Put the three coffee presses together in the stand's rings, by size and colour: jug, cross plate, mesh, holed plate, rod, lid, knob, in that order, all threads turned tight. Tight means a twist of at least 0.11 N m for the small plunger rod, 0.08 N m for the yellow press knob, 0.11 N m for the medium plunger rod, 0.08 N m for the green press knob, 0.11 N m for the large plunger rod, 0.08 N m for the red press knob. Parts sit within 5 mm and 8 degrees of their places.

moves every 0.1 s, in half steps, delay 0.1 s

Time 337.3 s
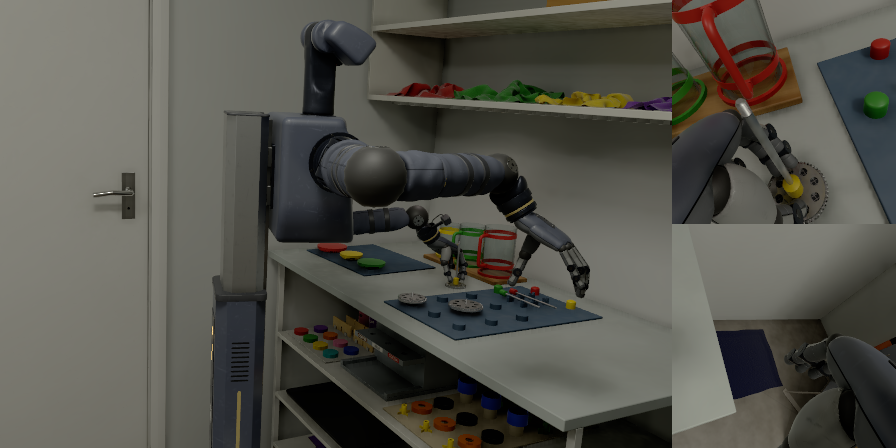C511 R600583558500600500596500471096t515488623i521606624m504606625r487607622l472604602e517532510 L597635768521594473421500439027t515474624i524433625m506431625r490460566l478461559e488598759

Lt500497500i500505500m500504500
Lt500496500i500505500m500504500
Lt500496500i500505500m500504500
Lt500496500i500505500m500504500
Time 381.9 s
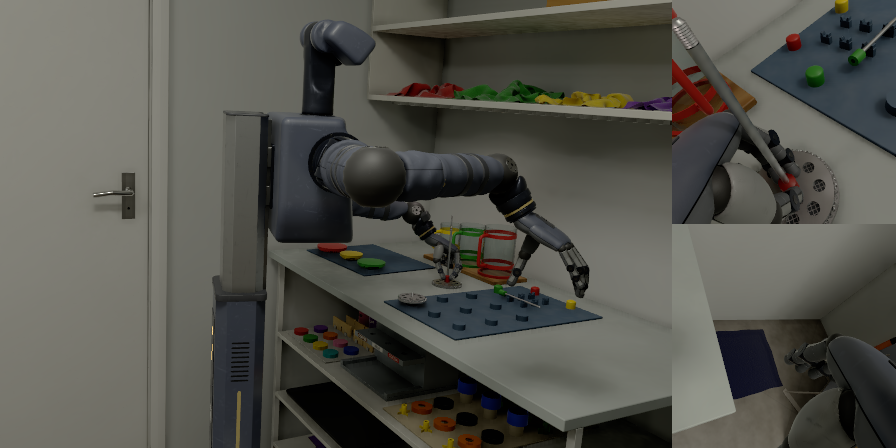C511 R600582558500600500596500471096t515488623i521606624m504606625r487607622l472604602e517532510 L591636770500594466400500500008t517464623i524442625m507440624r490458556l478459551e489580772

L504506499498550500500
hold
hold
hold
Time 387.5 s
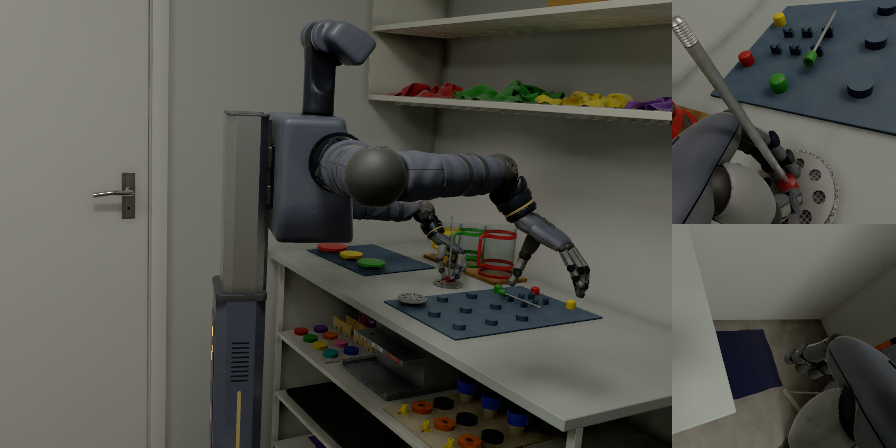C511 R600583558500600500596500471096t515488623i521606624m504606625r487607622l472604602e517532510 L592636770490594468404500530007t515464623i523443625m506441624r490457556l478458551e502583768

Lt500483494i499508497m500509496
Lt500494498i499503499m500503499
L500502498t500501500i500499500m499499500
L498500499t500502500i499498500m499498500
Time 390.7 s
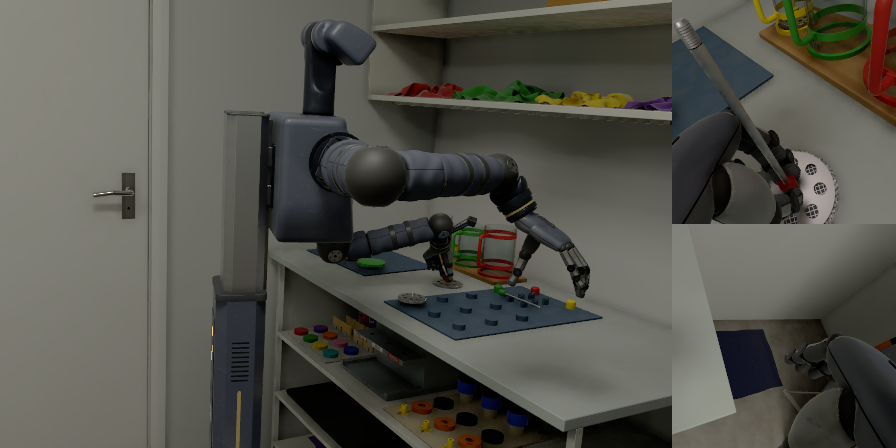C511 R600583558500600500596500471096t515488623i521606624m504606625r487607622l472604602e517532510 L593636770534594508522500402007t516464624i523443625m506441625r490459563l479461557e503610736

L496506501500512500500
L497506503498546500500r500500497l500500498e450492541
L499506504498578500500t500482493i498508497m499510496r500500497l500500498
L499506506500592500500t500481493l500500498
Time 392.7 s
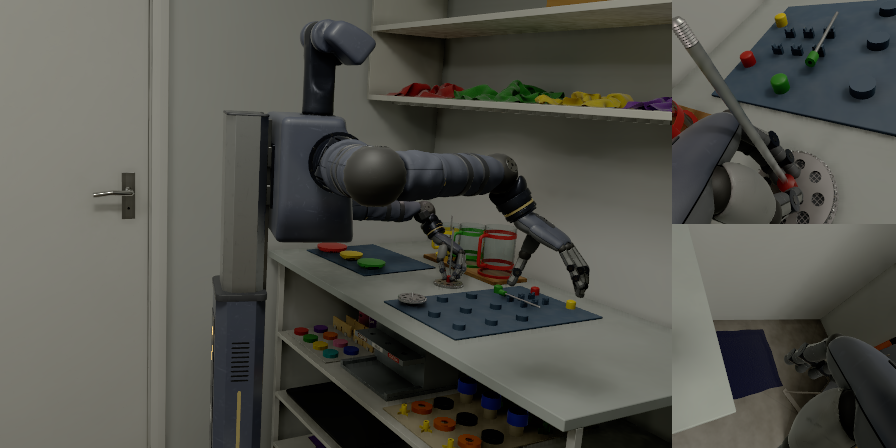C511 R600582558500600500596500471096t515488623i521606624m504606625r487607622l472604602e517532510 L593636771490594467404500529007t516464624i523443625m505441625r490457556l478459551e503584767

L500500500500496500500t500502500i500498500m500499500
L498502500500464502500t500503500i499497500m500497500
L497502503500430502500t500503500i500496500m500496500
L494500499500416500500t500508500i500491500m500491500r500501502l500501502e417514505
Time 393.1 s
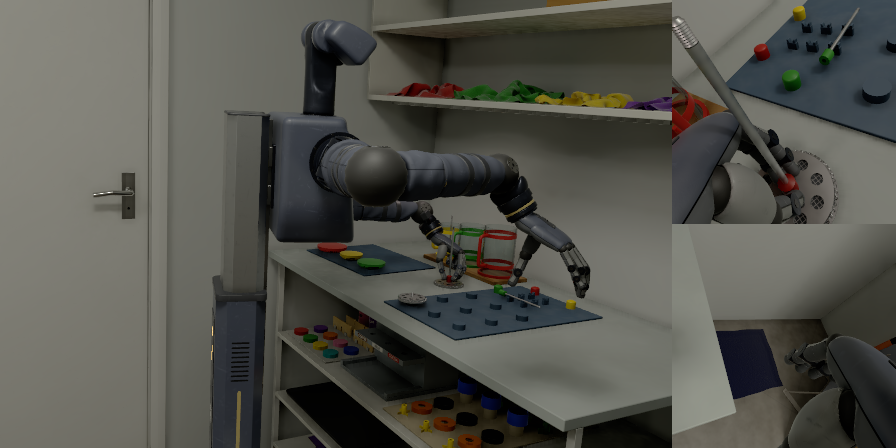C511 R600583558500600500596500471096t515488623i521606624m504606625r487607622l472604602e517532510 L593636771495594466401499511013t516467624i523440625m505438625r490457556l478459551e499584768

L495498497500416498500t499508500m501490500r500502506l501502505e435540478
L500498498500416498500i500494500m501491500r500501505l500501504e458564452
L500500500500416500500m501498500r500501503
L500500498500412500500m500502500r500500502l500500502e499566434
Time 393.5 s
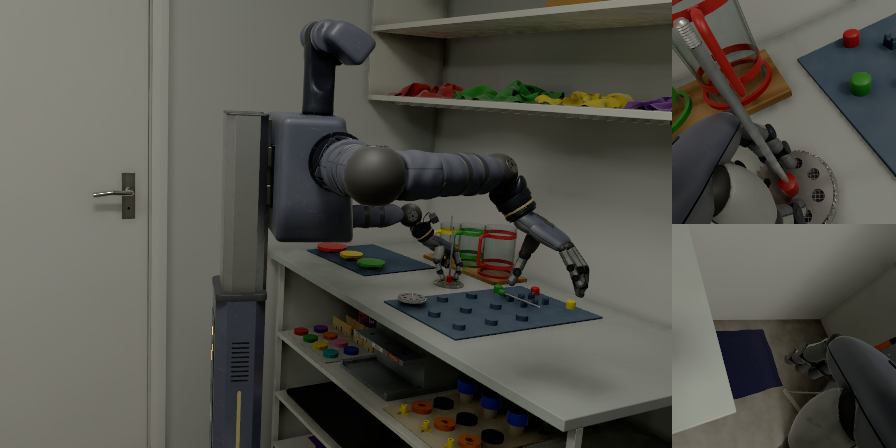C511 R600582558500600500596500471096t515488623i521606624m504606625r487607622l472604602e517532510 L593636771517594470413500451030t515475624i523432625m506428625r490459561l478460555e484592764

L498500499500408500500m500503500r500500502
L497500497500406500500r500500502l500500503
L499500494500406502500r500500502l501500502
L501502494499406502500r500500502
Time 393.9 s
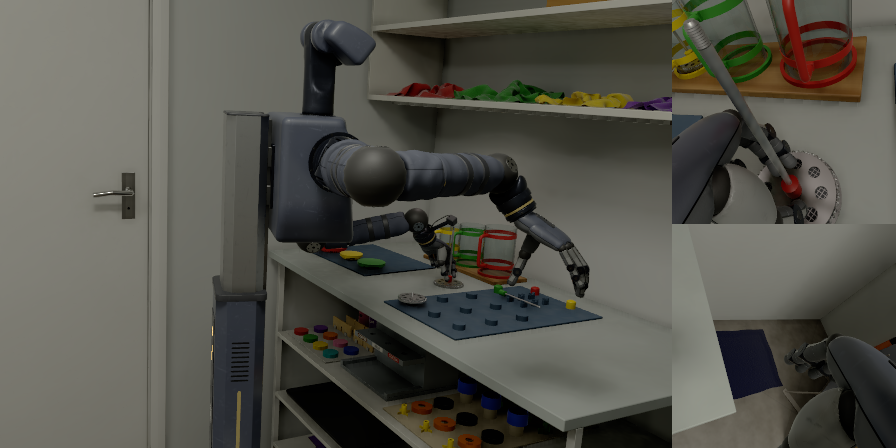C511 R600582558500600500596500471096t515488623i521606624m504606625r487607622l472604602e517532510 L593636771533594488464500407030t515476624i523431625m506431625r490459563l478460557e487606748

L503502493499406502500r500500502l501500501e588522421
L502502491500428502500
L503500493500466502500l500501501
Lr500501501
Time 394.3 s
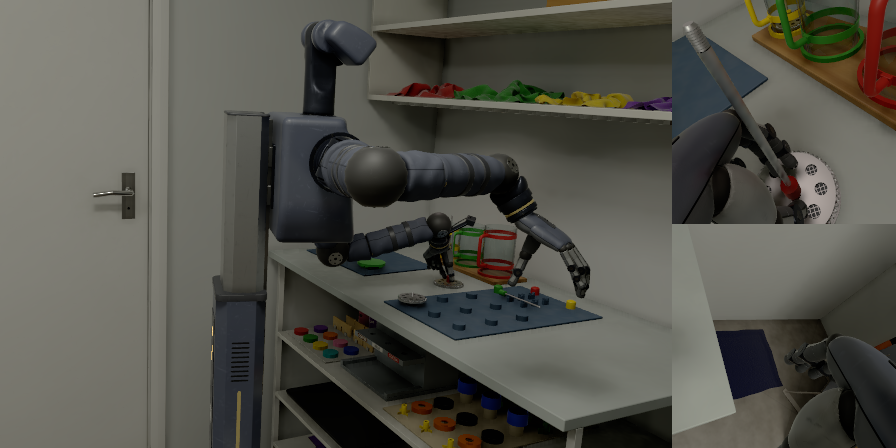C511 R600583558500600500596500471096t515488623i521606624m504606625r487607622l472604602e517532510 L593636770534594507521500402030t515476624i523431625m506431625r490459565l479460559e503612732

hold
hold
hold
hold
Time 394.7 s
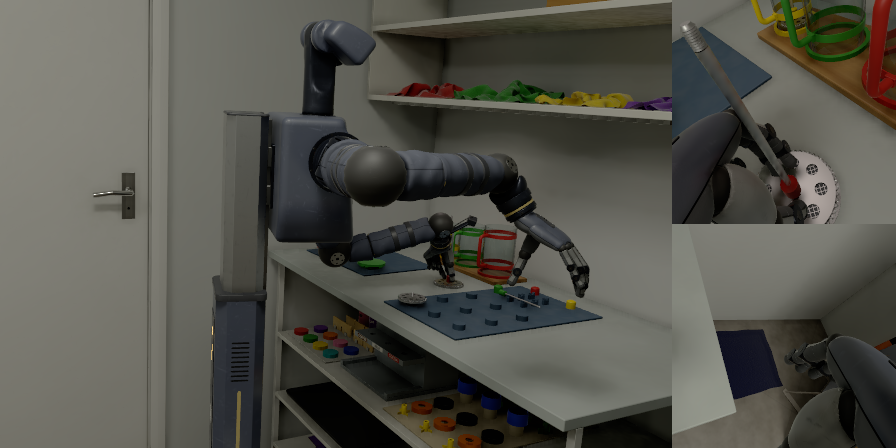C511 R600582558500600500596500471096t515488623i521606624m504606625r487607622l472604602e517532510 L593636770534594507522500402030t515476624i523431625m506431625r490460566l478461560e504612732

L502502500
L500502500500498500500
hold
hold
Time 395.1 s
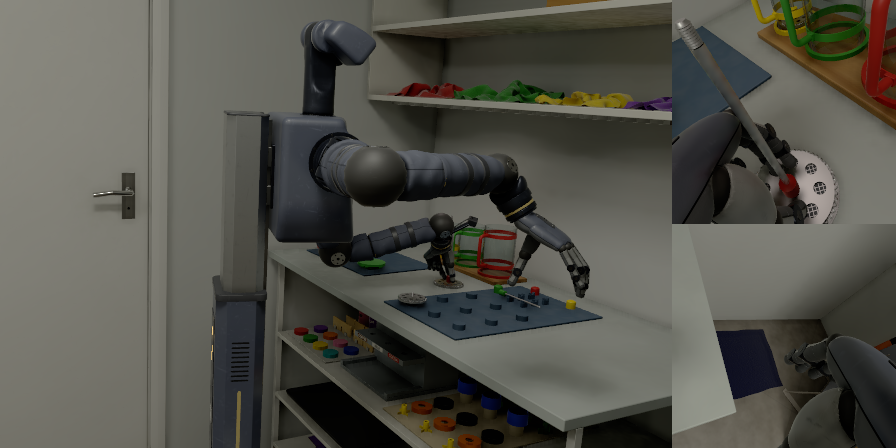C511 R600583558500600500596500471096t515488623i521606624m504606625r487607622l472604602e517532510 L593636770534594508522500403030t515476624i523431625m506431625r490460566l478461560e505612731

hold
Lt500493500i500507500m500508500
Lt500489500i500511500m500511500
Lm500510500
Lt500494499i500502499m500502499
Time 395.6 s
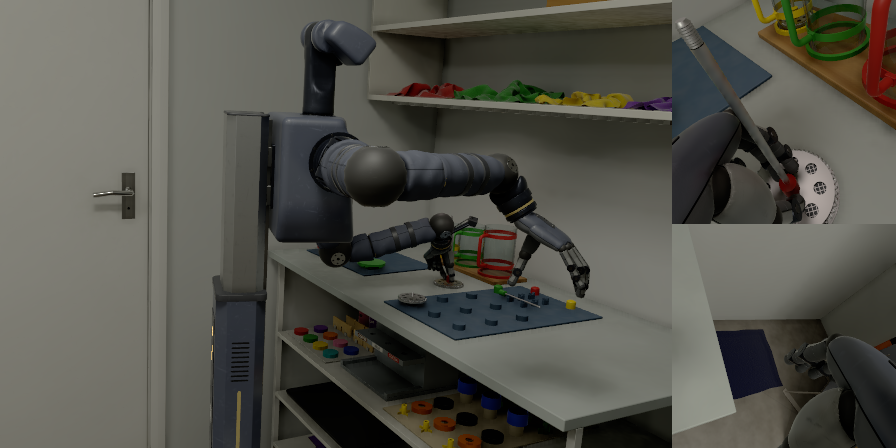C511 R600583558500600500596500471096t515488623i521606624m504606625r487607622l472604602e517532510 L593636770534594508522500403015t515468624i523439625m506439625r490460566l478461560e505612731

Lt501487496i499505498m500506497r500500497l501499498
Lt502478491i499509496m500510495
L500502500i498510497r500500497l501499497
L498504500t502479492i498511497m499512495r500500497
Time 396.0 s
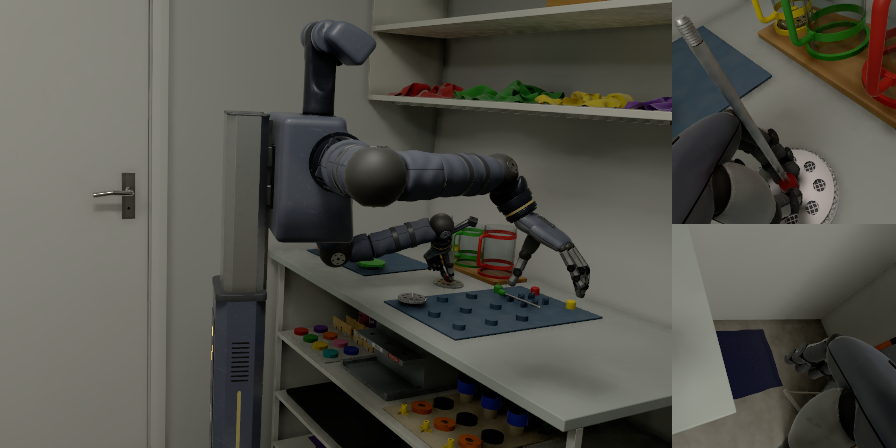C511 R600583558500600500596500471096t515488623i521606624m504606625r487607622l472604602e517532510 L593636770534594508522500403009t515464623i524441624m507440625r490460563l479460558e505612731

L496504501500522500500l500500498
L497506505500558500500t502482493i499509496m499511495r500500497l500500498
L497506507498584500500t502479492i499510496m500512495r500500497l500500498e420482570
L499504506498592500500t502477490m500512495l500499498
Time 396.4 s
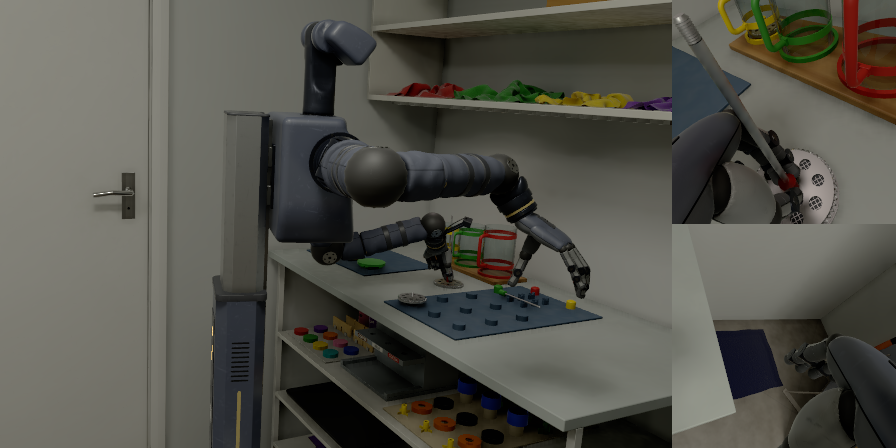C511 R600583558500600500596500471096t515488623i521606624m504606625r487607622l472604602e517532510 L593636771534594498495500400008t516464623i523442624m506441624r490460560l479460555e499612735

L501504506500594500500t501477490i498510496r500499497l500499498
L503506503500596500500l500499498
L503506503498594500500l500499498
L502506501498588500500
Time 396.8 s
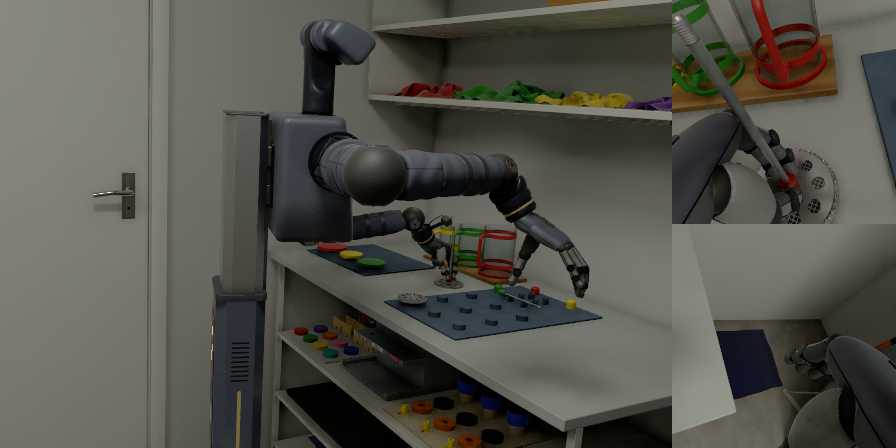C511 R600583558500600500596500471096t515488623i521606624m504606625r487607622l472604602e517532510 L593636771524594477431500427007t517464623i524442624m506440625r490459557l478459552e485602753

L503506503500584500500m499513494r500499499l500499499
L505506503500582500500t500478490
L505506503498582500500
L505506503498586500500t500478491i498509497m499512495r499498499
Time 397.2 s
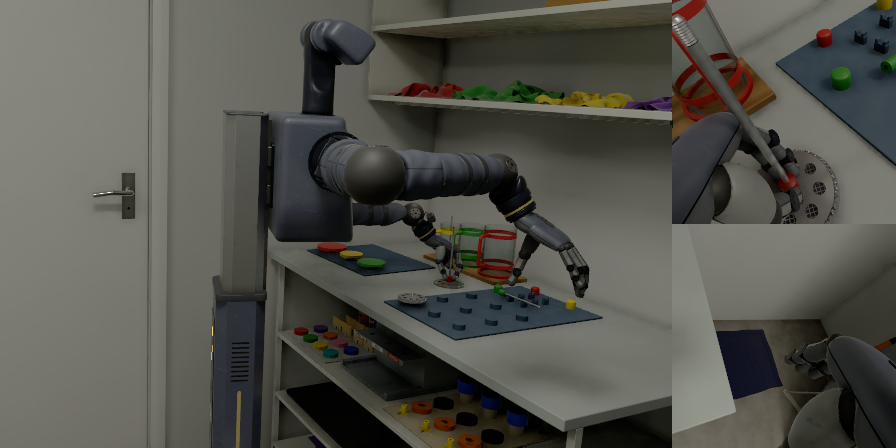C511 R600582558500600500596500471096t515488623i521606624m504606625r487607622l472604602e517532510 L593636771506594467402500481007t517464623i524443624m506441624r490458556l478458551e488589766

L506504501500586498500
L504504499500556498500
hold
hold
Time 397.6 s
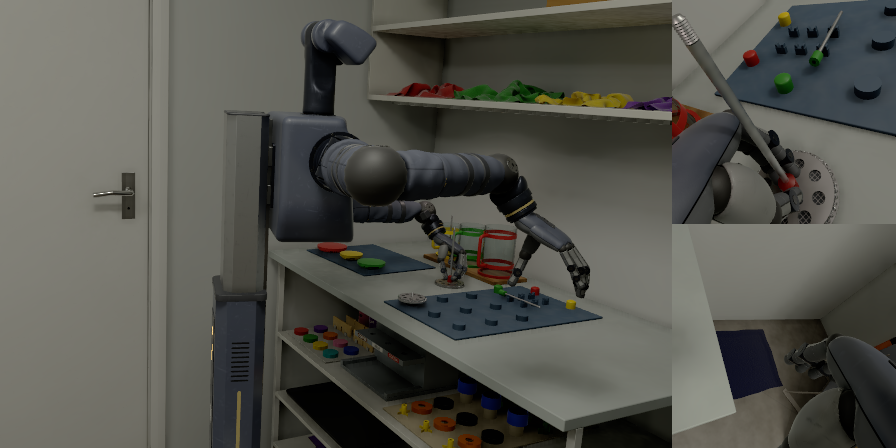C511 R600583558500600500596500471096t515488623i521606624m504606625r487607622l472604602e517532510 L594636771491594467404501529007t516464623i523443625m505441624r490457556l478458551e504586766

L498504499
Lt500484494i499507497m500510496
Lt500494498i500503499m500504498
Lt500501500i500499500m500499500
L500502498t500502500i500498500m500498500
Lt500503500i500497500m500496500
